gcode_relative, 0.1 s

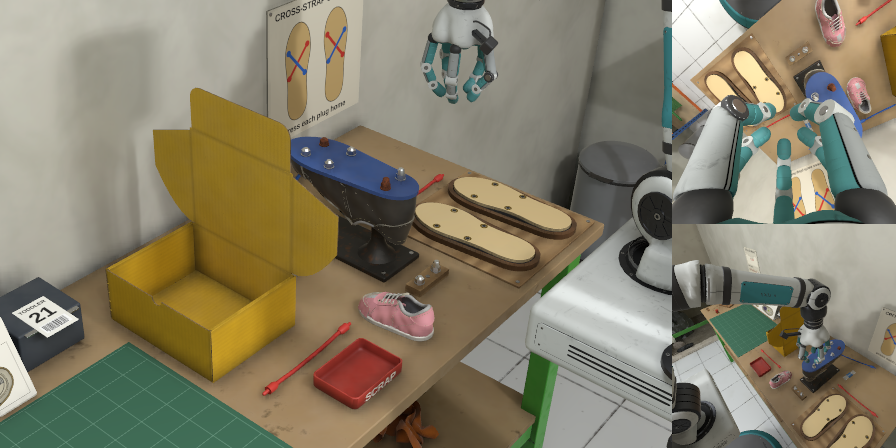R 514 -111 1171, 0 0 -100, 100 6 0, 37, tips 0 -29 147, 24 -8 147, 15 20 147, -15 20 147, -24 -8 147. Base. Camera -311 1224 1906, 52 -65 -55, -77 -64 3

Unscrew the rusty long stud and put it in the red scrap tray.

G91 G1 X2.9 Y4.4 Z-4.3 A-0.1 B0.1 C-4.0 S13.0
M100 (thumb) 0.0 2.1 0.5
M100 (index) 0.9 -0.4 1.0
M100 (middle) 0.9 0.7 1.0
M100 (ring) -0.9 0.7 1.0
M100 (little) -0.8 -0.2 0.9
